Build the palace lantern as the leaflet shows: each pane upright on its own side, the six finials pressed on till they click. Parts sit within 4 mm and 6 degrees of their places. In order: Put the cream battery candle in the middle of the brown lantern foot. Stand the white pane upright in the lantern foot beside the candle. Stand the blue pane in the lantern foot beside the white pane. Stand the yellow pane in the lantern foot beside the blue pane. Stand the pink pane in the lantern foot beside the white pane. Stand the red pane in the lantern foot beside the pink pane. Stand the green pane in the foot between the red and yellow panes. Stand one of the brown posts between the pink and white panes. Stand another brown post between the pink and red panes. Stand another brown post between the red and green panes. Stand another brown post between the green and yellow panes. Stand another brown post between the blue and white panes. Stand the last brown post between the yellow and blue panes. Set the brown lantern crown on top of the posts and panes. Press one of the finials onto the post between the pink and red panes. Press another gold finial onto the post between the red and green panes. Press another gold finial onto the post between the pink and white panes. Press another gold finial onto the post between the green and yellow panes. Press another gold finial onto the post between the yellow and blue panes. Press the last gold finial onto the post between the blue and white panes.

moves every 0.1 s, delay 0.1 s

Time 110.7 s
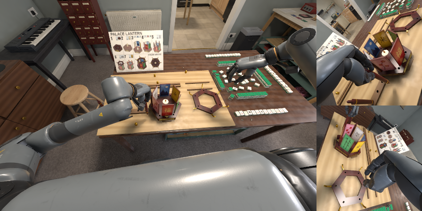C557 R594595347500600500411500545011t517533623i525560625m506560624r487540567e623564253 L486610325500600505454504411005t517463623i524443624m506440625r486457556e397593269 E492558

L535499489501493500500
L525502503
L515504513500499500500
L507503511
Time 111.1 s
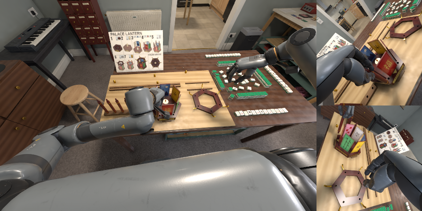C557 R594595347500600501411500545011t517533623i525560625m506560624r487540567e622564253 L499610323499600506462506408005t517463623i524443624m506440625r486457556e408596277 E492558

hold
hold
hold
hold
